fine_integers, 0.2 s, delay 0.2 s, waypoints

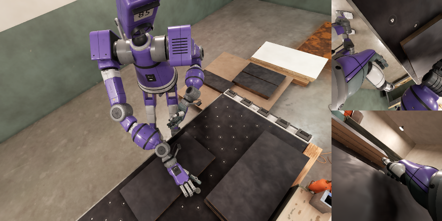R 585 203 -11, 38 27 -88, 72 50 47, 0, tips 65 95 80, 23 81 105, 5 84 111, -14 78 105. L 251 110 49, 70 -71 9, -6 6 100, 57, tips 15 -12 125, 21 -84 126, 4 -85 125, -12 -86 122. Camera 774 224 878, -59 -15 -79, -6 99 -13
58468,20275,-1097,13178,25261,6321,0,6461,9546,7987,2331,8057,10485,451,8441,11109,-1357,7813,10530,25132,11018,4943,14005,5773,6334,5737,1526,-1237,12454,2096,-8426,12559,411,-8523,12536,-1241,-8624,12158

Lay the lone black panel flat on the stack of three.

56966,18850,-1372,13086,25238,6304,0,6387,9605,8000,2346,8119,10507,451,8506,11141,-1358,7803,10525,25621,11483,1384,14043,5783,6293,6182,1525,-837,12438,2096,-8505,12560,409,-8451,12533,-1244,-8603,12157
